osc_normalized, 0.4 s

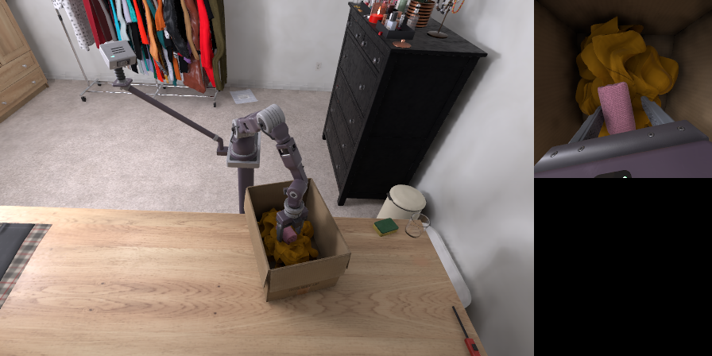R 478 204 118, 0 0 -100, -48 88 0, 76. Camera 1119 80 1038, -72 2 -69, -1 100 4

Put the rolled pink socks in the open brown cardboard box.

[-0.022, -0.015, 0.349, 0.004, 0.011, -0.001, -0.54]
